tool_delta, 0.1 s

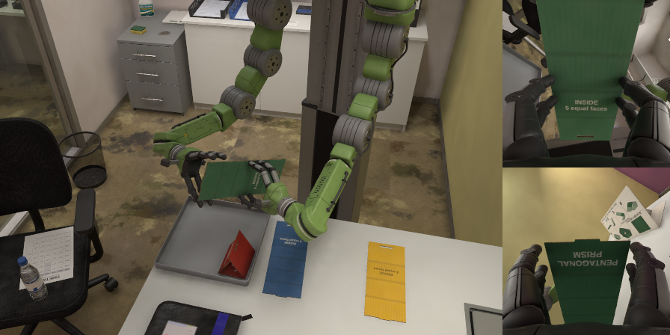R -135 885 998, 63 -6 -78, -30 90 -31, 126, tips 19 -74 147, 18 74 147, -18 74 146, -18 -74 147. L -23 947 1061, -62 7 78, 29 -91 31, 95, tips 18 56 148, 18 -55 147, -18 -55 147, -18 58 147. Base. Camera 1250, -2 64 76, 100 2 0

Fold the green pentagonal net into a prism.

R500501498t500506500i500495500m500493501r500505500 L500500500500500500486t500478500i500539496m500539496r500458496 B500500500
